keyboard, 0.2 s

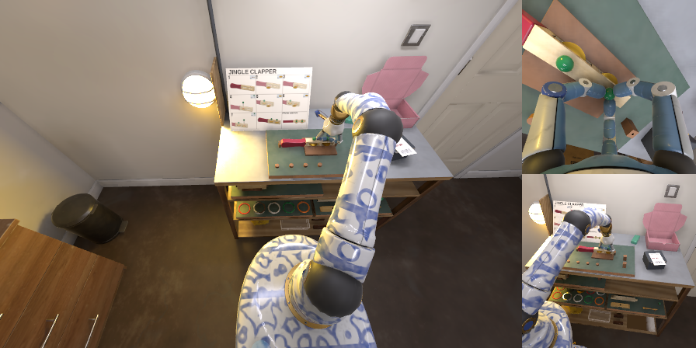R 320 659 689, 7 97 25, 96 -13 23, 13, tips 0 -14 130, 13 7 132, -12 8 131. Base. Camera 723, 0 81 59, 100 0 0

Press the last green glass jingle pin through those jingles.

> r3 z4 thumb 0 -2 0 index 2 0 0 middle -1 0 0
